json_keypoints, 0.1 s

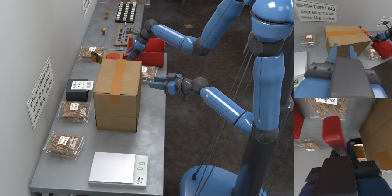R 563 -464 966, 55 10 -83, -18 98 0, 26. L 431 -51 1110, 84 -47 -28, -49 -87 1, 36. Base. Camera 491 1254 2112, -2 -77 -64, -100 0 2
{"right": {"points": [496.4, -475.7, 1065.7, 566.8, -486.4, 966.3, 558.4, -440.9, 966.3]}, "left": {"points": [330.2, 5.4, 1142.8, 417.4, -75.2, 1110.0, 444.6, -26.3, 1109.6]}, "base": [0.0, 0.0, 0.000]}

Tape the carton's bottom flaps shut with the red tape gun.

{"right": {"points": [494.9, -474.5, 1067.7, 564.0, -471.8, 969.2, 560.3, -452.2, 969.1]}, "left": {"points": [329.2, 6.0, 1143.1, 416.4, -74.6, 1110.5, 443.6, -25.7, 1110.1]}, "base": [0.0, 0.1, 0.000]}
